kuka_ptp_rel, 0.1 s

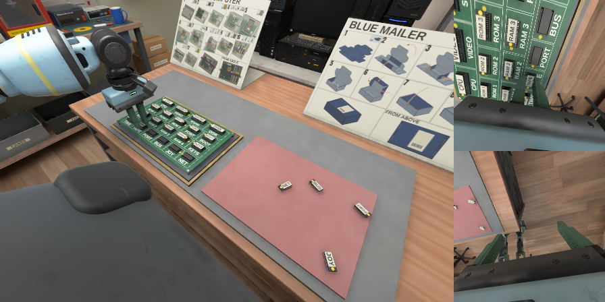R joints 152 57 -87 103 -65 114 -128, 436 -317 283, 0 0 -100, 0 -100 0, 110. L joints 117 93 -85 107 90 -92 -77, 386 547 47, 0 1 -100, -100 0 0, 15. Torso joints 370. Base. Head 39 46. Camera 189 51 412, 53 44 -73, 63 -77 0

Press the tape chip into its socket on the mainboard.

R: PTP_REL {A1 0.02, A2 0.01, A3 0.01, A4 0.06, A5 0.03, A6 0.00, A7 0.06}
L: PTP_REL {A1 -0.01, A2 0.05, A3 0.00, A4 0.02, A5 0.01, A6 0.03, A7 -0.03}
L: GRIP(28.2)
